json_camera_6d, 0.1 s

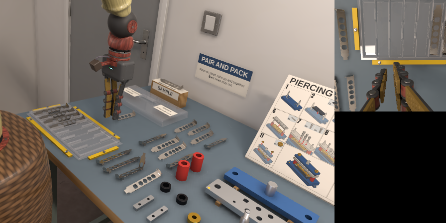R -171 2 906, -18 89 43, -75 -40 52, 13. Base. Camera 485, 16 -89 -42
{"arm": {"position": [-0.171, 0.002, 0.906], "rotation": [-0.634, 0.233, -0.738, -0.753, -0.403, 0.520], "gripper": 0.013}, "base": [0.000, 0.000, 0.000]}

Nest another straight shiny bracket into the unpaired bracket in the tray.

{"arm": {"position": [-0.141, 0.014, 0.894], "rotation": [-0.221, 0.379, -0.899, -0.962, -0.237, 0.136], "gripper": 0.013}, "base": [0.000, 0.000, 0.000]}
